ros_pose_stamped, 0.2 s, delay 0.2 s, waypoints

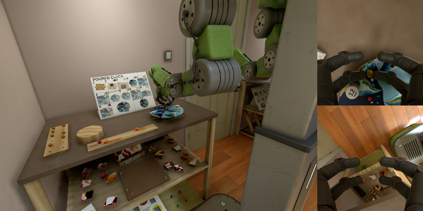R 369 -416 925, 0 0 -100, -86 51 0, 30, tips 18 -23 131, 18 23 131, -18 23 131, -18 -23 131. L 545 22 885, 19 -39 -90, -90 -44 0, 20, tips 19 19 131, 18 -18 131, -18 -15 128, -18 14 129. Base. Camera -230 537 1211, 81 -47 -34, -51 -86 -5
right_pose: {position: {x: 0.3688, y: -0.4158, z: 0.9248}, orientation: {x: -0.496, y: 0.868, z: 0.000, w: 0.002}}
right_gripper: {position: 0.0299}
right_thumb: {thumb_x: 0.0184, thumb_y: -0.0228, thumb_z: 0.1307}
right_index: {index_x: 0.0184, index_y: 0.0230, index_z: 0.1305}
right_middle: {middle_x: -0.0184, middle_y: 0.0229, middle_z: 0.1305}
right_ring: {ring_x: -0.0184, ring_y: -0.0228, ring_z: 0.1307}
left_pose: {position: {x: 0.5451, y: 0.0221, z: 0.8851}, orientation: {x: 0.827, y: -0.516, z: 0.190, w: 0.118}}
left_gripper: {position: 0.0203}
left_thumb: {thumb_x: 0.0185, thumb_y: 0.0185, thumb_z: 0.1306}
left_index: {index_x: 0.0184, index_y: -0.0178, index_z: 0.1305}
left_middle: {middle_x: -0.0184, middle_y: -0.0154, middle_z: 0.1283}
left_ring: {ring_x: -0.0184, ring_y: 0.0142, ring_z: 0.1286}
base: {forward: 0.0000, left: 0.0000, turn_left: 0.000}

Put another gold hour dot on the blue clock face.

right_pose: {position: {x: 0.3688, y: -0.4149, z: 0.9252}, orientation: {x: -0.496, y: 0.868, z: 0.000, w: 0.002}}
right_index: {index_x: 0.0184, index_y: 0.0231, index_z: 0.1302}
right_middle: {middle_x: -0.0184, middle_y: 0.0230, middle_z: 0.1303}
right_ring: {ring_x: -0.0184, ring_y: -0.0223, ring_z: 0.1309}
left_pose: {position: {x: 0.5434, y: 0.0289, z: 0.9051}, orientation: {x: 0.828, y: -0.515, z: 0.191, w: 0.116}}
left_gripper: {position: 0.0226}
left_thumb: {thumb_x: 0.0185, thumb_y: 0.0194, thumb_z: 0.1305}
left_index: {index_x: 0.0184, index_y: -0.0192, index_z: 0.1305}
left_middle: {middle_x: -0.0184, middle_y: -0.0193, middle_z: 0.1298}
left_ring: {ring_x: -0.0184, ring_y: 0.0187, ring_z: 0.1296}
base: {forward: -0.0002, left: -0.0006, turn_left: 0.000}
